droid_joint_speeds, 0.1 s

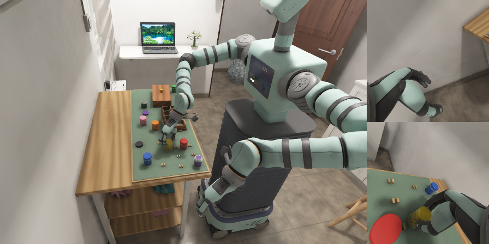R joints 77 28 -84 91 56 -64 83, 502 49 56, 0 2 -100, 86 51 1, 29, tips 13 18 104, 20 60 105, 6 60 104. L joints 46 101 -60 121 65 -61 99, 441 438 146, 0 -1 -100, -90 -43 0, 50, tips 12 -8 104, 20 -70 105, 5 -70 105. Torso joints 251. Base. Camera 617 729 695, -20 -77 -60, -98 21 6

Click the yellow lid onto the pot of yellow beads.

[0.03, 0.02, 0.02, 0.05, 0.04, -0.04, 0.01, 0.81, -0.010, -0.151, 0.040, 0.010, 0.080, 0.030, 0.010, 0.079, 0.029, 0.00, 0.01, 0.00, 0.01, 0.00, 0.00, 0.01, 0.37, 0.000, 0.000, 0.000, 0.000, 0.000, 0.000, 0.000, 0.000, 0.000, 0.000, 0.000, 0.000, 0.00]
